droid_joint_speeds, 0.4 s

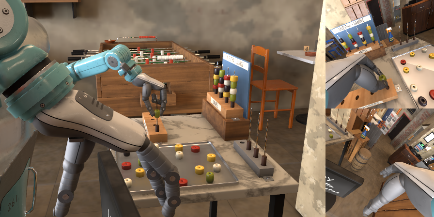R joints 157 79 -84 117 100 -104 39, 430 -369 231, 0 0 -100, 100 0 0, 96, tips 15 -12 123, 21 106 124, 4 106 125. L joints 117 85 -76 121 84 -70 61, 532 336 100, 9 -36 -93, -97 -24 0, 6, tips 16 -30 124, 16 -58 126, 7 -45 63. Torso joints 122. Base. Camera 457 -692 447, 9 95 -31, 100 -9 -1

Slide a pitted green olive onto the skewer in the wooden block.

[0.00, 0.00, 0.00, 0.00, 0.00, 0.00, 0.00, 0.00, 0.000, 0.000, 0.000, 0.000, 0.000, 0.000, 0.000, 0.000, 0.000, -0.13, 0.05, -0.07, 0.06, -0.12, 0.16, 0.04, 1.00, 0.000, 0.000, 0.000, 0.000, 0.000, 0.000, 0.000, 0.000, 0.000, 0.000, 0.000, 0.000, 0.000]
